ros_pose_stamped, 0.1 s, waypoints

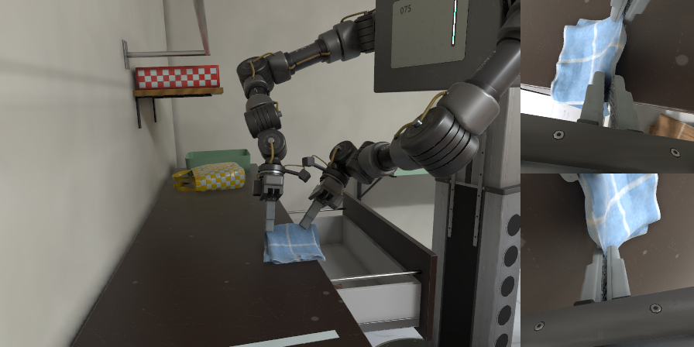R 522 -99 851, 26 35 -90, 28 86 42, 2. L 438 -69 853, 71 10 -69, -28 -86 -42, 8. Base. Camera 896 662 1162, -42 -89 -20, -90 43 -4
right_pose: {position: {x: 0.5218, y: -0.0993, z: 0.8509}, orientation: {x: 0.168, y: 0.959, z: 0.202, w: 0.102}}
right_gripper: {position: 0.0024}
left_pose: {position: {x: 0.4384, y: -0.0695, z: 0.8526}, orientation: {x: -0.895, y: 0.217, z: -0.363, w: 0.145}}
left_gripper: {position: 0.0084}
base: {forward: 0.0000, left: 0.0000, turn_left: 0.000}

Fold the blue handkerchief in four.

right_pose: {position: {x: 0.5193, y: -0.1046, z: 0.8550}, orientation: {x: 0.168, y: 0.959, z: 0.202, w: 0.102}}
right_gripper: {position: 0.0032}
left_pose: {position: {x: 0.4358, y: -0.0748, z: 0.8565}, orientation: {x: -0.895, y: 0.217, z: -0.363, w: 0.145}}
left_gripper: {position: 0.0061}
base: {forward: 0.0000, left: 0.0000, turn_left: 0.001}
